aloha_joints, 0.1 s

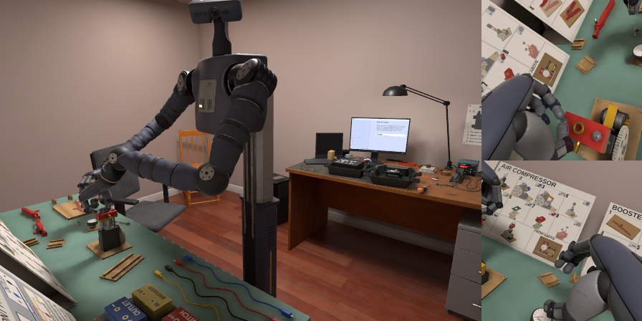R joints 6 61 -38 92 -19 16 89, 497 -280 983, 29 51 -81, 83 29 48, 46, tips 15 16 124, 24 77 126, 7 77 126, -10 40 66, -21 39 60. L joints 35 13 -58 92 23 -65 31, 517 -48 991, -4 -8 -100, -87 50 0, 0, tips 18 -35 106, 19 -55 108, 7 -44 65, -10 -42 58, -22 -41 52. Torso joints 905. Base. Camera 637 977 1383, -54 -81 -23, -83 56 -2
[0.616, 0.233, -1.010, 1.600, 0.402, -1.133, 0.543, 0.00, 0.018, -0.035, 0.106, 0.019, -0.055, 0.108, 0.007, -0.044, 0.065, -0.010, -0.042, 0.058, -0.022, -0.041, 0.052, 0.102, 1.058, -0.671, 1.598, -0.331, 0.287, 1.562, 0.48, 0.015, 0.016, 0.124, 0.024, 0.077, 0.126, 0.007, 0.077, 0.126, -0.010, 0.040, 0.066, -0.021, 0.039, 0.060, 0.905, 0.000, 0.000, 0.000]

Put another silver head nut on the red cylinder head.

[0.747, 0.279, -1.102, 1.493, 0.799, -0.996, 0.013, 0.00, 0.018, -0.042, 0.103, 0.020, -0.049, 0.105, 0.006, -0.045, 0.064, -0.010, -0.043, 0.056, -0.021, -0.041, 0.052, 0.102, 1.057, -0.670, 1.594, -0.331, 0.291, 1.562, 0.48, 0.015, 0.016, 0.124, 0.024, 0.077, 0.126, 0.007, 0.078, 0.125, -0.010, 0.040, 0.066, -0.021, 0.039, 0.060, 0.905, 0.000, 0.000, 0.000]
